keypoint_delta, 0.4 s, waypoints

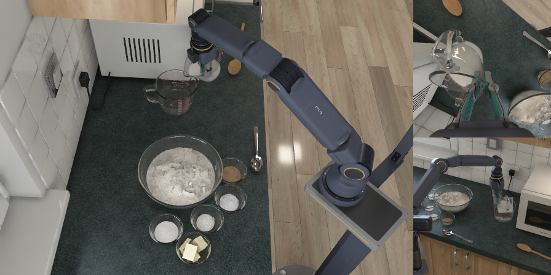R 35 994 965, 11 99 12, 55 4 -83, 8. Camera 1182, 3 81 58, 100 -4 0

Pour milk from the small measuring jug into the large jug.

R487506492525495505516494518
